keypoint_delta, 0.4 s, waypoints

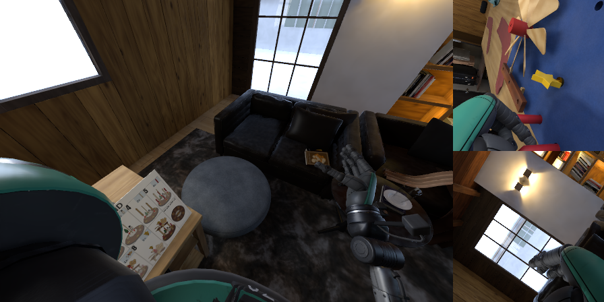R 304 302 297, -46 -16 87, 89 -10 45, 96, tips 15 -12 123, 21 106 124, 4 106 125, -13 107 122, -28 104 102. L -633 703 -68, 40 86 -31, 60 1 80, 2, tips 15 -34 124, 16 -59 125, 6 -44 73, -10 -41 65, -21 -39 59. Base. Head 22 43. Camera 767, 0 68 73, 100 0 0

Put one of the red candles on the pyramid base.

R500500500500500500500500500 L497475502497499497503500504t501488496i502510497m500500496r500500496l501500496 B500500500 E501500
